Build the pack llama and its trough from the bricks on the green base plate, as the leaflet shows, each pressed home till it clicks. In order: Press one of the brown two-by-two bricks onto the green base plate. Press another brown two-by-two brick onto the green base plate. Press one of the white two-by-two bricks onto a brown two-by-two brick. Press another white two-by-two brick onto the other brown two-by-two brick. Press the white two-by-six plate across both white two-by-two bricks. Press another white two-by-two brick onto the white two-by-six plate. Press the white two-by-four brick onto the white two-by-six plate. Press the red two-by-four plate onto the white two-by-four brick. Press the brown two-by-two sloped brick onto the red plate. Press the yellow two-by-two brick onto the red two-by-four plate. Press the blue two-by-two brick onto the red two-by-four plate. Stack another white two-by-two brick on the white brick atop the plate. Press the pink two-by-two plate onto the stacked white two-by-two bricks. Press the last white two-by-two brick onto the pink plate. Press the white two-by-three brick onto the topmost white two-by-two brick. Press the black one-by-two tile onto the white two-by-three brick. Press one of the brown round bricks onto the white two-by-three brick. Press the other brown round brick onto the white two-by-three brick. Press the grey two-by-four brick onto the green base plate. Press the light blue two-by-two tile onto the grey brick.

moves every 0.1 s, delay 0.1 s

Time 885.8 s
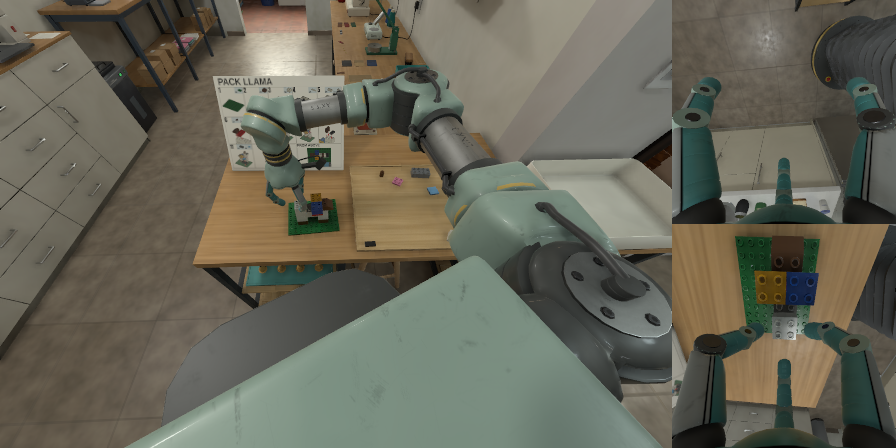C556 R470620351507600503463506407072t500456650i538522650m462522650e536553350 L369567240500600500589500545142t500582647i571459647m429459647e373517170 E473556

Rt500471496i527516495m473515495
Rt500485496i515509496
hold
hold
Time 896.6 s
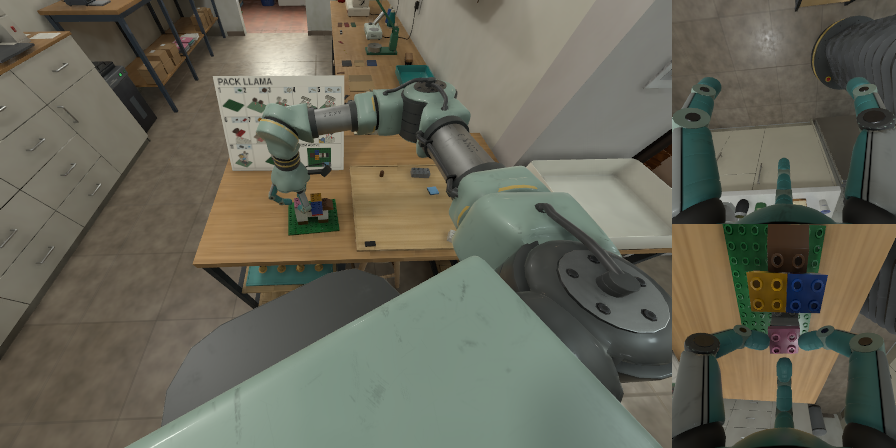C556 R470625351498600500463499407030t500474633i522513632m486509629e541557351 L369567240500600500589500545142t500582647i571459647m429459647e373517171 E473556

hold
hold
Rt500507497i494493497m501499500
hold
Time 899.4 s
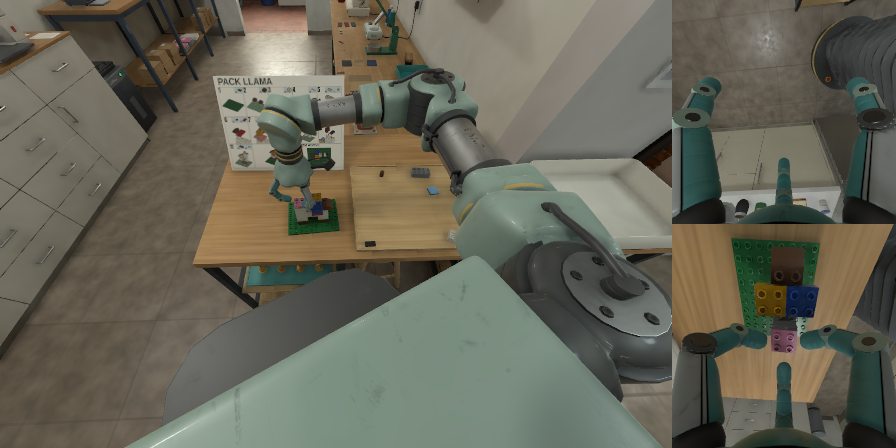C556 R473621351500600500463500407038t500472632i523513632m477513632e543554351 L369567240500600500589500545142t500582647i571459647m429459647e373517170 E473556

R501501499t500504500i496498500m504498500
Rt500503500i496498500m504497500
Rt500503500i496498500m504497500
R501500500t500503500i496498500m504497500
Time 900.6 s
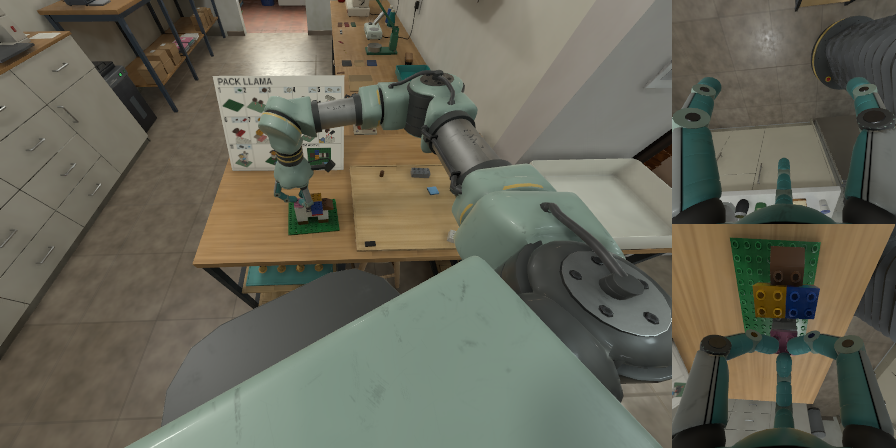C556 R473622351500600500463500407009t500486633i510506632m490506633e543555351 L369567240500600500589500545142t500582647i571459647m429459647e373517170 E473556

R501501499t500505500i496498500m504497500
R502505499t500505500i496498500m505498500
R502510499t500505500i496498500
R502513499t500503499i498499499m501500499
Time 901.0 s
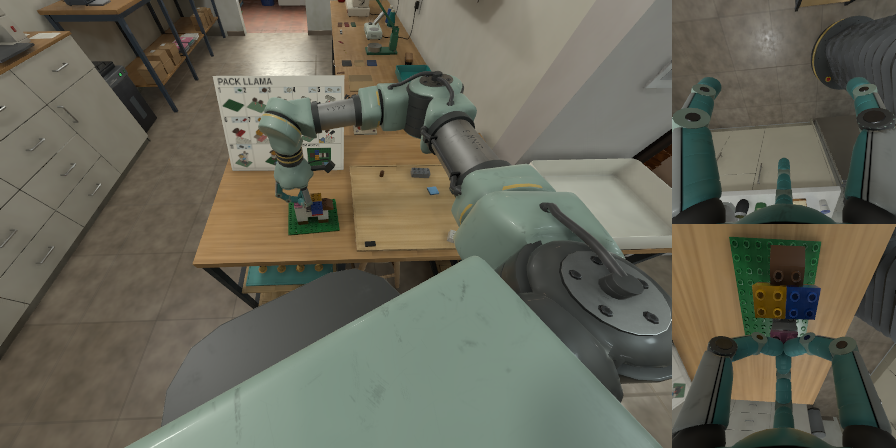C556 R473623351500600500463500407000t500491633i507504633m493503633e543555351 L369567240500600500589500545142t500582647i571459647m429459647e373517170 E473556

R502515500t500503498i496497497m504498497
Rt500505496i492495494m508495494
Rt500508495i489493492m512493492
R502507500i488493492m512492491
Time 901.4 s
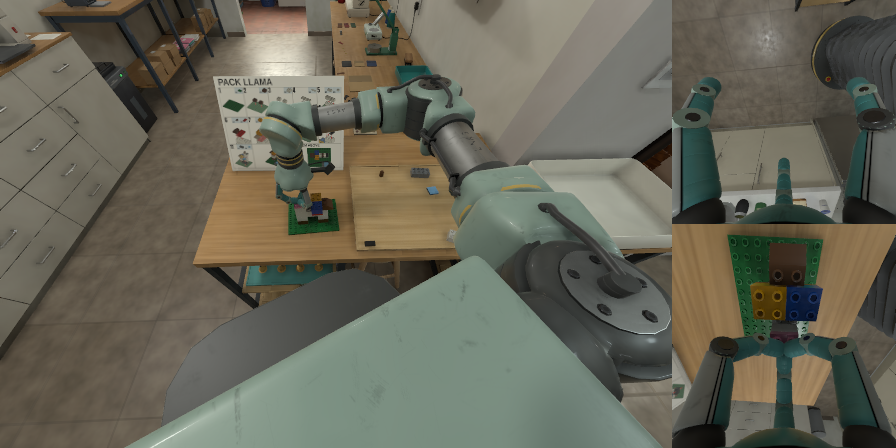C556 R473624352499600501463500407000t500493631i506503631m494503631e543556352 L369567241500600500589500545142t500582647i571459647m429459647e373517172 E473556

R503500500i489494493m512493492
R504494500
R504490500
R503489500
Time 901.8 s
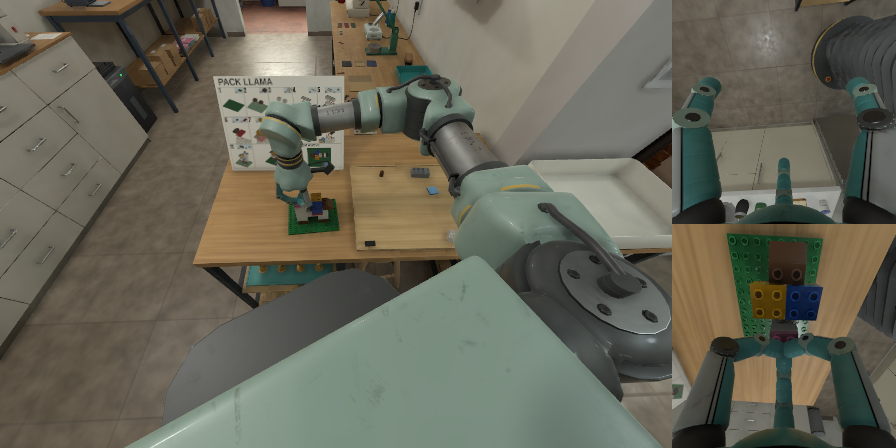C556 R473624352500600500464500407000t500493632i506503631m495503632e543556351 L369567241500600500589500545142t500582647i571459647m429459647e373517171 E473556

Rt500508495
hold
hold
Rt500508494
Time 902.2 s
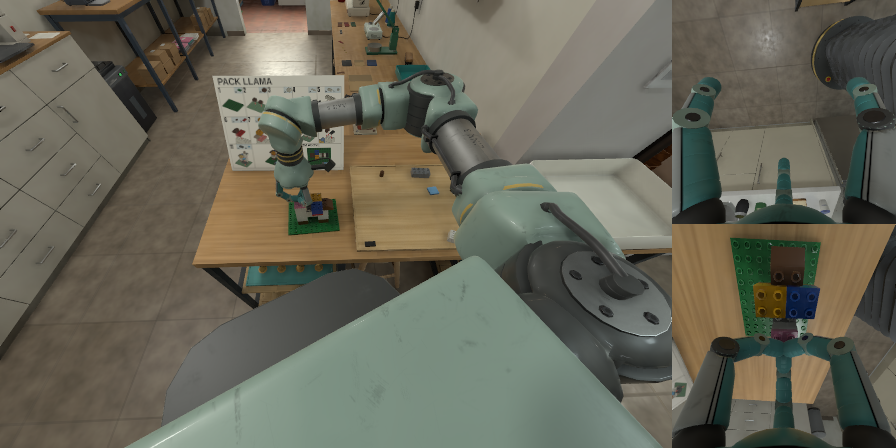C556 R473622351500600500463500407000t500493632i506503632m495503632e543554351 L369567240500600500589500545142t500582647i571459647m429459647e373517170 E473556

hold
R502498500
R502490499t500504497i493497496m507496495
R502483499t500501499i497499499m503498498
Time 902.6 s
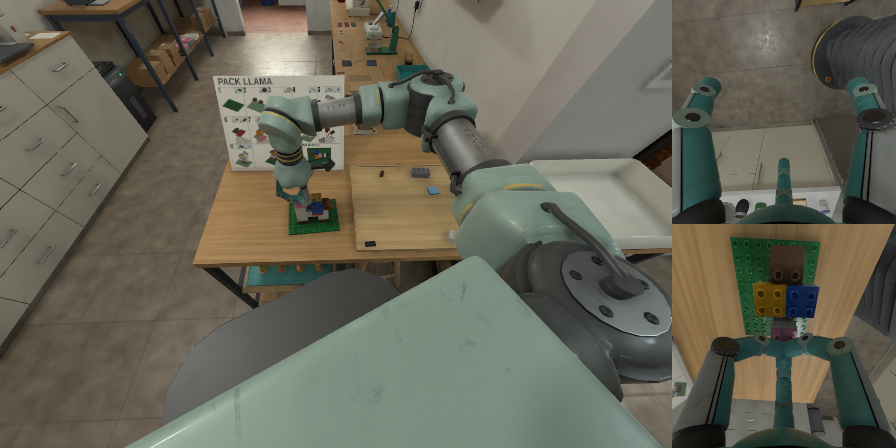C556 R473622351500600500463500407000t500493632i506503632m495503632e543554351 L369567240500600500589500545142t500582647i571459647m429459647e373517170 E473556

R501482499i498499499
Rm503498498
Rt500502498
hold
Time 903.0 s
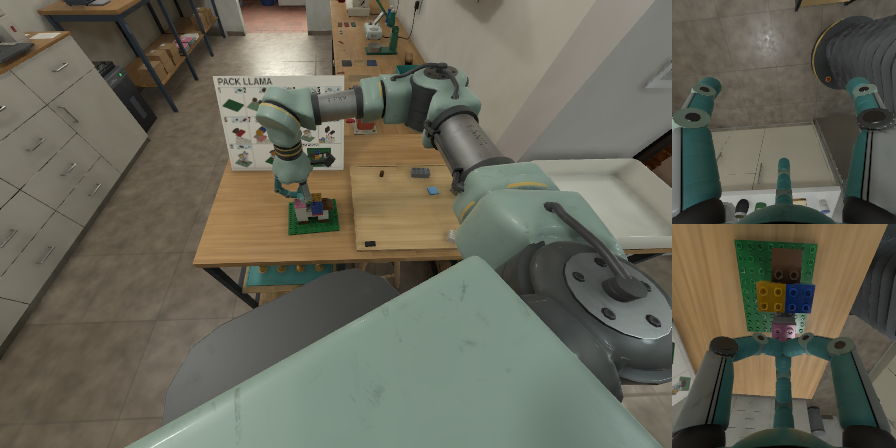C556 R473617351500600500463500407000t500491633i506503633m494503633e544552351 L369567240500600500589500545142t500582647i571459647m429459647e373517170 E473556

Rm503498498
hold
Ri498499498m502499498
Rt500494505i505503505m495503505
Rt500474514i527515516m473515516
Rt500448518i545526518m452527518
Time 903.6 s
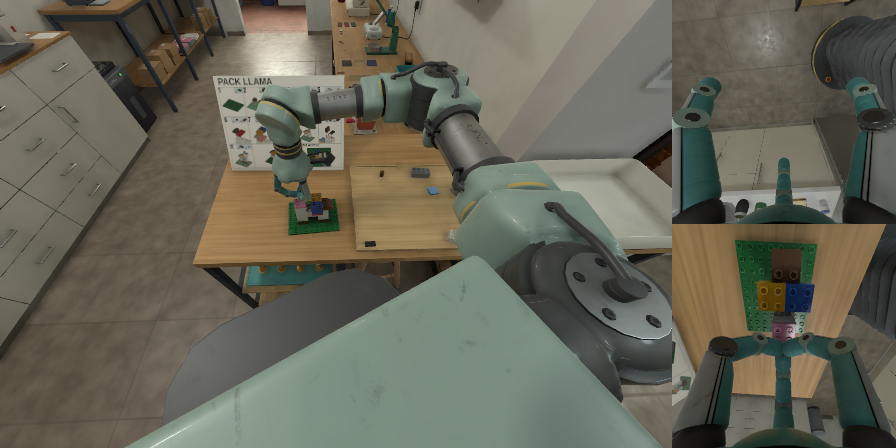C556 R473617351500600500463500407001t500490634i507503633m493503634e544551351 L369567240500600500589500545142t500582647i571459647m429459647e373517170 E473556

Rt500442510i552530511m447531510
Rt500453501i540523501m458525500
Rt500473496i524515496m474516495
Rt500487497i514509496
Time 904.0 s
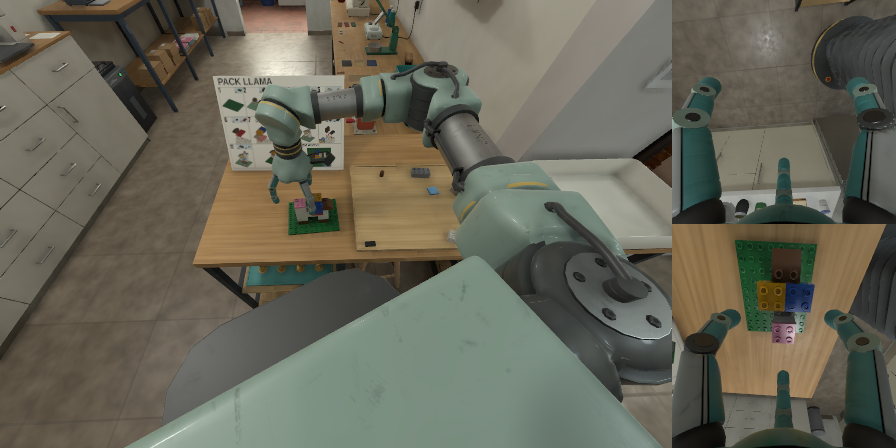C556 R473617351500600500463500407120t500431650i558532651m441533651e544551351 L369567240500600500589500545142t500582647i571459647m429459647e373517170 E473556

Rt500495498i507505497m495503498
R502498500t500503499i499500499m503499499
R502493500t500512499i490495499m511494499
R504487499t500512499
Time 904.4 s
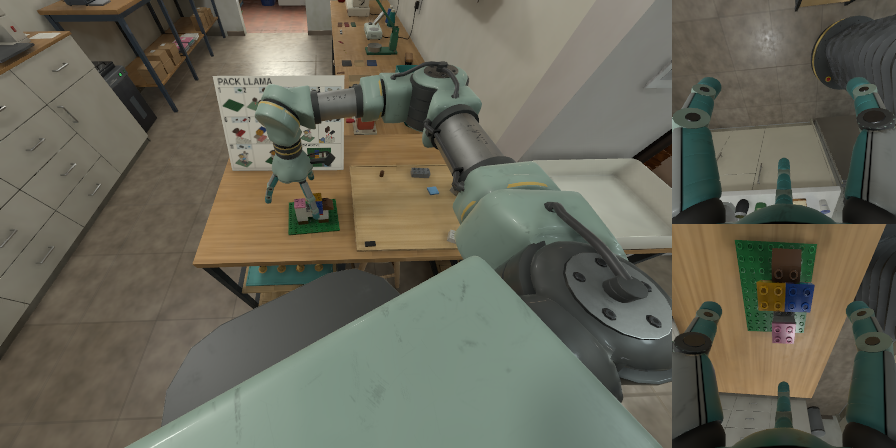C556 R473617351500600500463500407142t500419647i570540647m429540647e543551351 L369567240500600500589500545142t500582647i571459647m429459647e373517170 E473556

R515483498500502500500t500511499i491495499m509495499
R530483495500504500500t500507500i491495500m509495500
R552490493500508500500t500505500i490494500m510494500
R570498490500510500500t500504500i490494500m510494500
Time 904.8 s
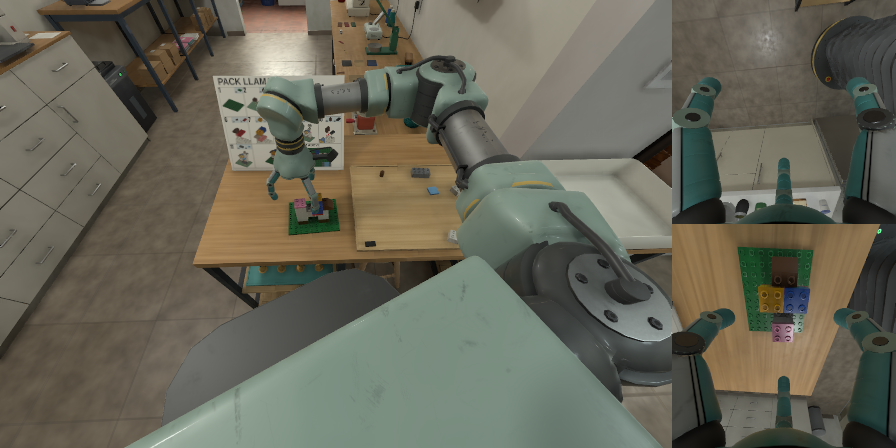C556 R478613351500600500461500408115t500434646i556533647m444532647e550549351 L369567240500600500589500545142t500582647i571459647m429459647e374517170 E473556

R583505489500512500500t500505500i490494500m510495500
R588508487500513500500t500507500i490494500m510494500
R590510487499514500500t500508500i490494500m510494500
R590510487499514500500t500509500i490494500m510494500
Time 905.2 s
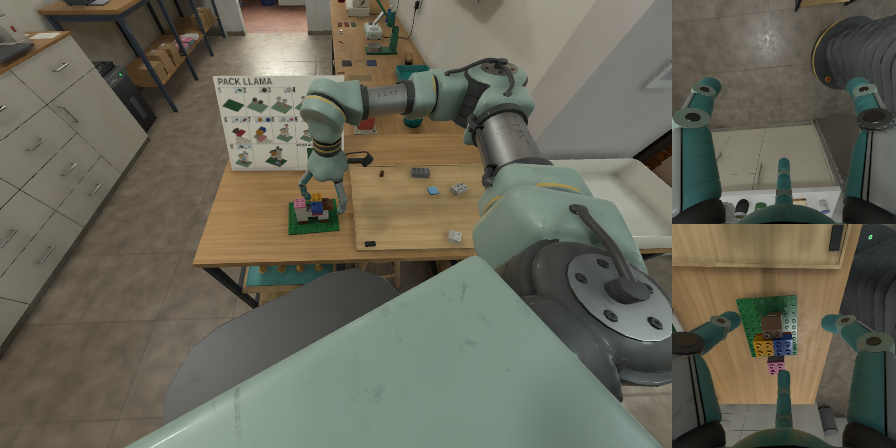C556 R501614348500600501450500413092t500441647i544526647m455526647e575551346 L369567240500600500589500545142t500582647i571459647m429459647e373517170 E473556

R590510487499514500500t500509500i490494500m510494500
R590510487500514500500t500509500i490494500m511494500
R590510487500514499500t500509500i491495500m509495500
R590510486500514499500t500512500i495497500m505498500
